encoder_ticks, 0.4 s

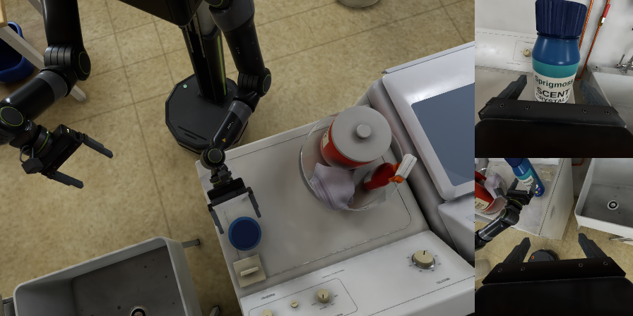R joints 60 -16 72 31 -110 156, 591 123 327, 1 56 -83, 91 -35 -23, 99. L joints 2 19 94 -54 -54 75, 541 504 136, 64 75 -19, 76 -65 0, 110. Torso joints 916. Camera 565 524 1049, -21 -12 -97, -44 90 -2
2732,1868,2868,2395,801,3824,99,2070,2263,3117,1438,1439,2901,110,916

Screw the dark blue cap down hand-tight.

2734,1868,2864,2395,804,3823,99,2002,2177,3284,1414,1395,2794,110,916
